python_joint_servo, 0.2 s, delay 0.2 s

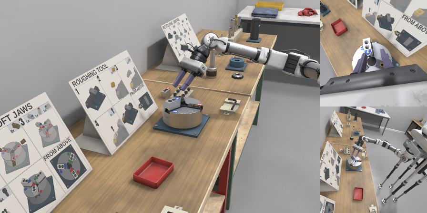R joints 64 80 -75 86 -72 70 -43, 847 -81 164, 35 62 -70, 88 -48 0, 39. Torso joints 635. Base. Camera 396 1119 688, 37 -82 -43, -91 -41 -1
arm.servo_j([1.114, 1.390, -1.304, 1.504, -1.253, 1.221, -0.755])
arm.gripper.move(0.039)
torso.move(0.635)
base.move(0.000, 0.000, 0.000)

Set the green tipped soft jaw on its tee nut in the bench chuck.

arm.servo_j([1.112, 1.389, -1.305, 1.499, -1.252, 1.222, -0.759])
base.move(0.002, -0.002, 0.000)
